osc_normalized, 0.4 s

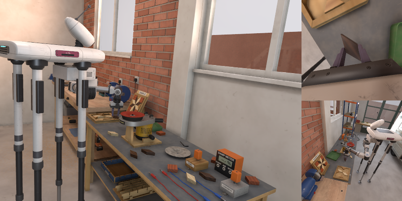R 629 160 114, 7 17 -98, 92 -40 0, 39. Base. Camera -621 -1395 646, 72 66 -19, 68 -72 9

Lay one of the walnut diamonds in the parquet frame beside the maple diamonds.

[0.088, 0.671, 0.044, -0.004, -0.001, 0.093, 0.49, 0.000, 0.000, 0.000]
